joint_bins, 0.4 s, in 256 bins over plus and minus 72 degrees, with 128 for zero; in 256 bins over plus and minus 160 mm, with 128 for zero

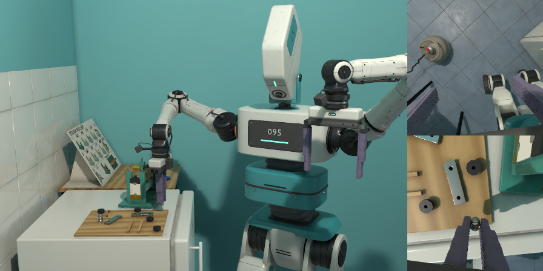R joints 51 113 -61 137 -87 74 99, 243 -419 63, 1 0 -100, -95 -31 -1, 16. L joints -12 137 35 111 -42 87 -140, 354 263 299, 0 0 -100, 0 -100 0, 128. Torso joints 355. Base. Camera 1494 613 607, -82 -55 -18, -55 83 -1

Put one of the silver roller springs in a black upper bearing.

139 159 123 119 148 132 84 1 128 128 128 128 128 128 128 255 128 128 128 128
